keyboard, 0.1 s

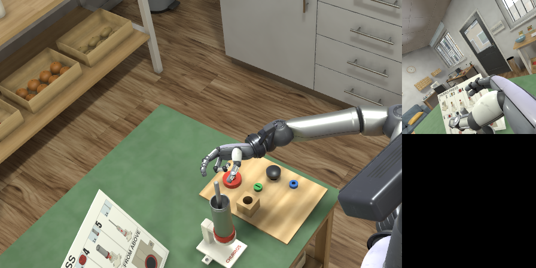R -87 1072 849, -43 8 -90, -90 0 43, 55, tips 12 5 105, 20 73 106, 5 72 106, -8 34 52. Base. Camera 1401, -9 73 67, 99 12 0

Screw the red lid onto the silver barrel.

> d2 f18 w16 i4 e1 l2 z23
